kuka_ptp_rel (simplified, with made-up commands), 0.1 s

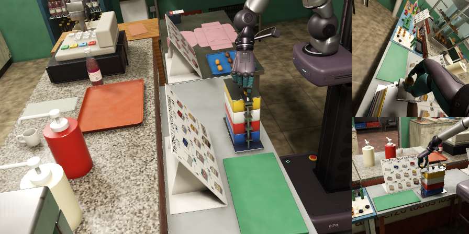R joints 0 21 30 107 32 33 -72, 436 281 273, 0 0 -100, 27 96 0, 10, tips 16 29 124, 15 65 125, 7 45 63, -10 43 56, -22 42 51. Torso joints 757. Base. Camera 688 1254 872, 1 -83 -56, -99 7 -13

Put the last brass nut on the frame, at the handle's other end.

PTP_REL {A1 0.05, A2 0.23, A3 0.08, A4 0.16, A5 0.09, A6 -0.32, A7 -0.24}
GRIP(0.0)
